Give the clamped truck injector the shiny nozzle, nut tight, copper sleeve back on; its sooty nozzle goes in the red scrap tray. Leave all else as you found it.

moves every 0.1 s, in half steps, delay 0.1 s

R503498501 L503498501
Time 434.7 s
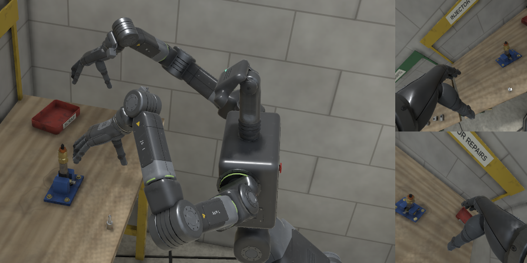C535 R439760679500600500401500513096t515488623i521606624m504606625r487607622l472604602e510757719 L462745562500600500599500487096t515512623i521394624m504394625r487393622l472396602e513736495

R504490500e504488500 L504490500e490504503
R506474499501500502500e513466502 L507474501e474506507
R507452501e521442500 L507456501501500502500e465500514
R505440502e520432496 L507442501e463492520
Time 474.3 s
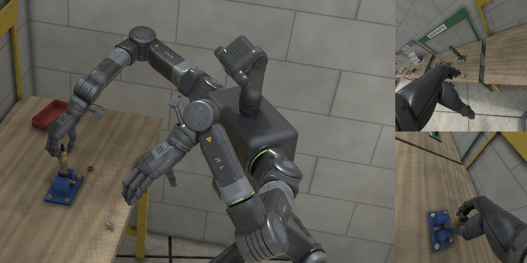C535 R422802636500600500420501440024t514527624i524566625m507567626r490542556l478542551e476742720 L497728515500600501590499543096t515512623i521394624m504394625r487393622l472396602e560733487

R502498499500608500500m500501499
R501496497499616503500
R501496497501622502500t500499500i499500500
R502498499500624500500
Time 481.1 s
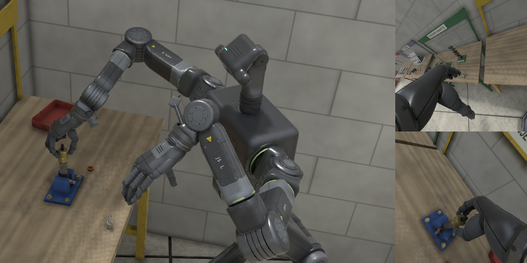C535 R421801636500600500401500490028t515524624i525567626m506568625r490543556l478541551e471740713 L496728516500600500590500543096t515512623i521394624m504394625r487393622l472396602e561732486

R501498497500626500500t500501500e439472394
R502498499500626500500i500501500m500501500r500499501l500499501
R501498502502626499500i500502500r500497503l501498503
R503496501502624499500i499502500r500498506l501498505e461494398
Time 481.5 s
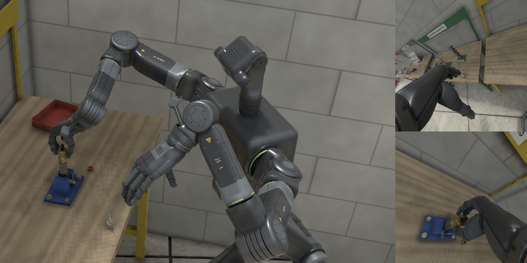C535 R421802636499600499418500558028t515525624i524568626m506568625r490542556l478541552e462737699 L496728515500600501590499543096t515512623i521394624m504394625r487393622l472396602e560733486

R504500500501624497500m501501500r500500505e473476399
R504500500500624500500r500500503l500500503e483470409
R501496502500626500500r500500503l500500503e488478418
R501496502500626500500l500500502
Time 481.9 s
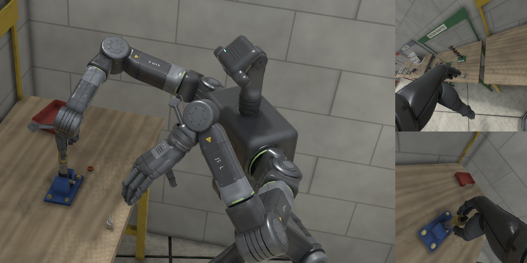C535 R421802636500600500486500599029t515525624i524569626m506569625r490540562l479539556e457733680 L496728515500600501590499543096t515512623i521394624m504394625r487393622l472396602e560733487

R501498502500624500500r500500502l500500502
R501498502500622500500r500500502
R501498502500622500500
R501498502498624501500l501500501
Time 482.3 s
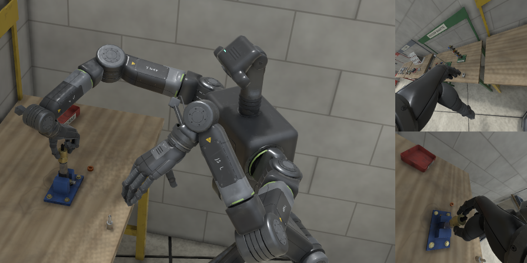C535 R421802636500600500563500577029t515525624i523569626m506569625r490540565l478539559e454736671 L496728515500600501590499543096t515512623i521394624m504394625r487393622l472396602e560733486

R501498502498624501500e500516525
R502498504498624501500
R502498504500624500500
R504498503500622500500
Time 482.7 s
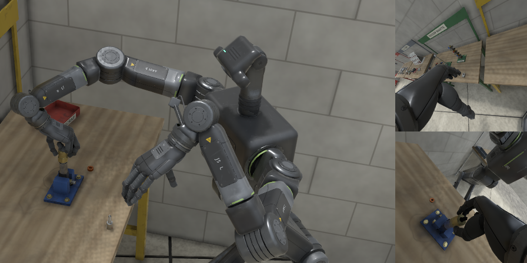C535 R421802636499600500600501506029t515525624i523569626m506569625r490540566l479539560e454740675 L496728515500600501590499543096t515512623i521394624m504394625r487393622l472396602e560733486

R503498501500622500500
R503498501498606501500
R503496501498564501500
R503496501498526501500
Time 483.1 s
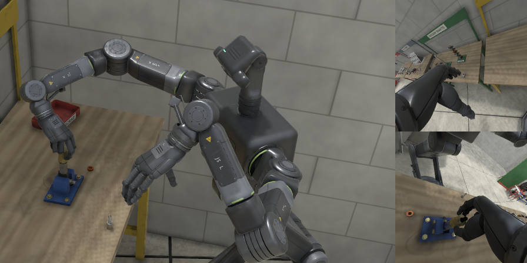C535 R421802636500600501578500437029t515525624i523569626m506569625r490540566l479539560e458741692 L496728516500600501590499543096t515512623i521394624m504394625r487393622l472396602e560733486

hold
hold
hold
hold
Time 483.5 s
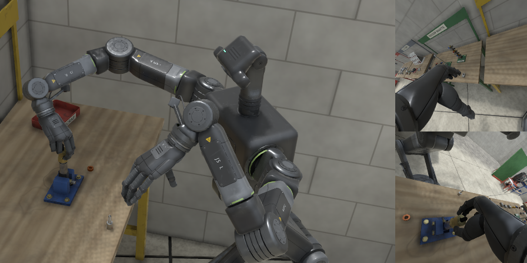C535 R421801636500600500575500433029t515525624i523569626m507569625r490540566l479539560e460741695 L496728515500600501590499543096t515512623i521394624m504394625r487393622l472396602e560733487

R503498501498498501500t500503501i500494500m500495500
R503498501500496500500t500504501i500493500
R502500499500490500500t500505500i500493500m500495500
R502500499500478500500t500502499i500497499m500499499
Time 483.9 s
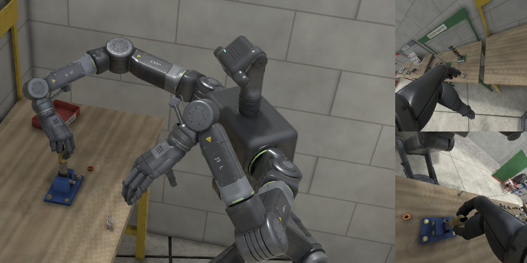C535 R421801636500600500576500435025t515526625i524565626m507566626r490540566l479539560e460741695 L496728515500600501590499543096t515512623i521394624m504394625r487393622l472396602e560733486

R503500501500446500500t500508498i499495499m500497499l500500499
R503498501501412502500t500514497i499493498m500495498r500500497l500500497
R502498499501390502500t500516495i499491497m500493497
R502498499500384500500t500515496r500500497l501500497
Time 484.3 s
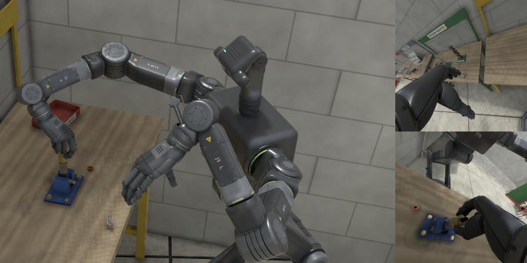C535 R421802636499600500595500470022t516527625i524564626m507565625r490540564l479539558e457742687 L496728515500600501590499543096t515512623i521394624m504394625r487393622l472396602e560733486

R502496499502382499500t500516496i499491497m499493498r500500497l501501498
R502496499503382501500l501501498e494482442
R502496499501382502500r500500497l500500498e500462457
R503496501501382502500
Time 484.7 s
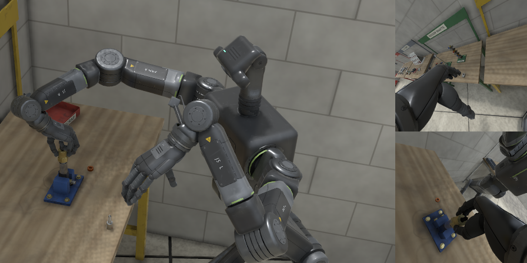C535 R421802636500600500589500545021t516528625i525564626m506565625r490540561l479540555e454741674 L496728515500600501590499543096t515512623i521394624m504394625r487393622l472396602e560733487

R503498501500384500500i498490497r500500497l500500498
R503498501500382500500e507470510
R503496501500384500500
R503496501501384502500r499501499l500501499
